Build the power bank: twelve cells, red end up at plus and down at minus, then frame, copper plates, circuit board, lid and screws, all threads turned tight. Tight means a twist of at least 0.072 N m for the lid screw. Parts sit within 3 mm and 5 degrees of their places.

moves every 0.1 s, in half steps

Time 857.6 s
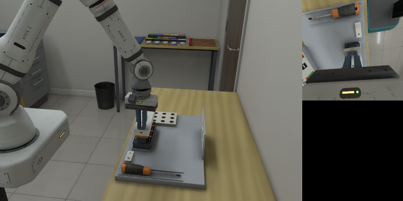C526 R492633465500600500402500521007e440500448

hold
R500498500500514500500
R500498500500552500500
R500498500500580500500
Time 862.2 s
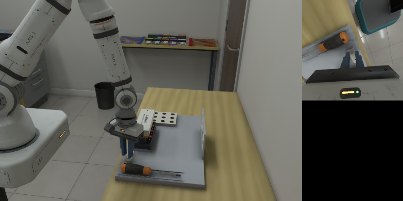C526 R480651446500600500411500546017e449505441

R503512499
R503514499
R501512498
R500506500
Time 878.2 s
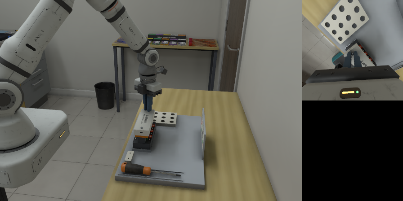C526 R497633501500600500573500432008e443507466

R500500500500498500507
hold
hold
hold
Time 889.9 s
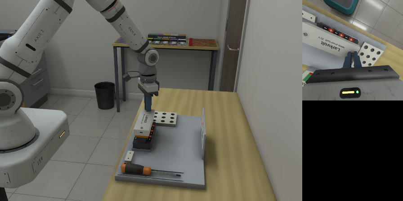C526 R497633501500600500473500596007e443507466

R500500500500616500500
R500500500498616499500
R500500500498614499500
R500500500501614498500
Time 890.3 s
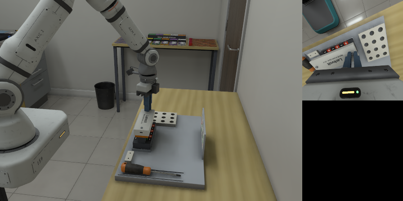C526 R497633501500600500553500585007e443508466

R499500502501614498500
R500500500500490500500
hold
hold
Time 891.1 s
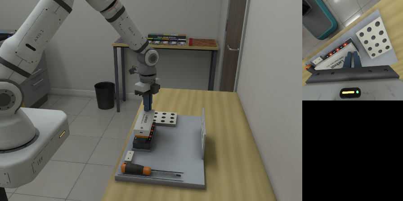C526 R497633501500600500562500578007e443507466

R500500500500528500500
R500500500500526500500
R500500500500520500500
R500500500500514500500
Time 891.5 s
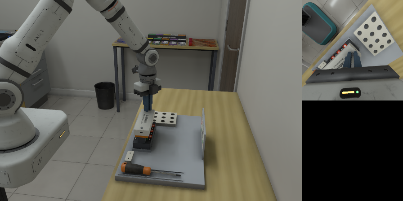C526 R497633501500600500574500567007e443507466

R500500500500498500500
hold
hold
hold
hold
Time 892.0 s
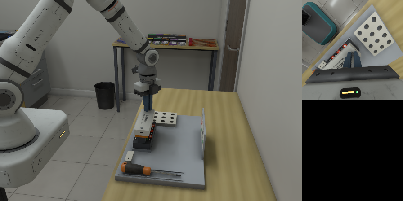C526 R497633501500600500573500569007e443507466

R500500500500518500500
R500500500500534500509
R500500500500526500500
R500500500500510500500
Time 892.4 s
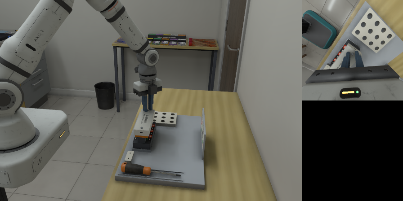C526 R497633501500600500583500556016e443507466

hold
R500498500500500500540
R500488500500500500540
R500472500500500500540
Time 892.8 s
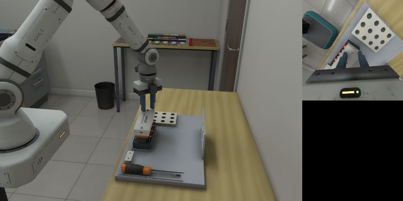C526 R497631501500600500583500556039e442507466

R497448495500500500536
R493428489
R486418479
R479418472
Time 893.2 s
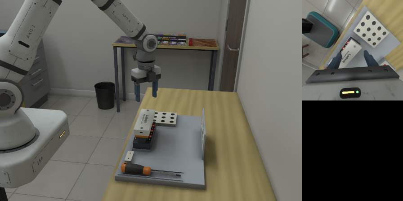C526 R495616498500600500583500556070e435500461

R478430470
R481446473
R487464481
R493478489
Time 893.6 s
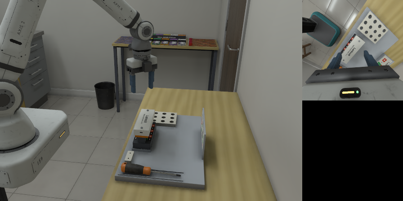C526 R491606493500600500583500556070e427494454

R496490494
hold
R500500500
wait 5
R500502500
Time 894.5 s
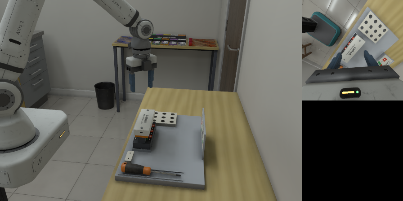C526 R491605493500600500583500556070e426494453

hold
hold
hold
hold
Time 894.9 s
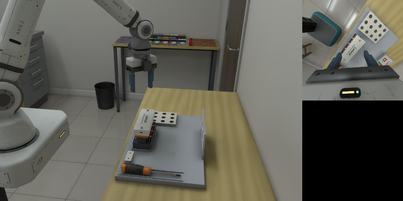C526 R491606493500600500583500556070e426494453

hold
hold
hold
hold
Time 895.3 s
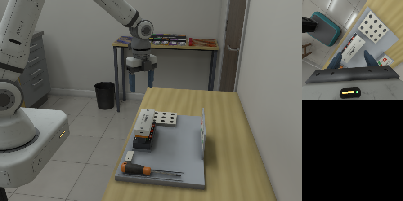C526 R491606493500600500583500556070e426494453

done
